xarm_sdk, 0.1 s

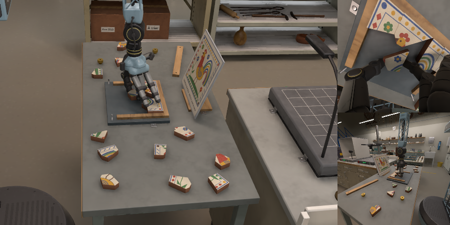R 584 205 43, 2 -3 -100, 45 -89 3, 45, tips 0 -35 175, 30 125 157, 0 34 179, -30 126 155. Base. Camera 350 -1277 1013, 21 79 -58, 98 -21 7
arm.set_servo_cartesian([584.4, 204.8, 43.3, 178.0, 0.0, 27.0])
arm.set_gripper_position(253)
arm.move_thumb(0.0, -35.0, 175.5)
arm.move_index(30.3, 124.9, 156.8)
arm.move_middle(0.0, 33.5, 178.6)
arm.move_ring(-30.3, 126.3, 155.3)
base.move(0.0, 0.0, 0.0)

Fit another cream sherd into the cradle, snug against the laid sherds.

arm.set_servo_cartesian([584.4, 204.9, 42.5, 178.1, 0.0, 27.0])
arm.set_gripper_position(170)
arm.move_thumb(0.0, -27.8, 174.4)
arm.move_index(30.3, 127.2, 154.5)
arm.move_middle(0.0, 22.6, 176.1)
arm.move_ring(-30.3, 125.8, 155.8)
